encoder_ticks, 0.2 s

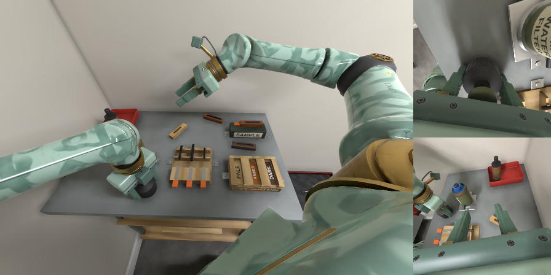R joints 100 72 -85 109 -74 53 -50, 539 -231 193, 38 72 -58, 88 -47 -1, 47. L joints 96 9 -97 97 115 -100 142, 432 -23 17, -1 0 -100, 39 -92 -1, 59. Torso joints 266. Base. Head -37 47. Camera 160 -48 450, 55 -41 -73, -60 -80 0
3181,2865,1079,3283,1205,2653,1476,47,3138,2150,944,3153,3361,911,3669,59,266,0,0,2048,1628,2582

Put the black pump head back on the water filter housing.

3181,2865,1079,3283,1206,2653,1476,47,3137,2149,944,3150,3361,911,3668,49,266,0,0,2048,1628,2582
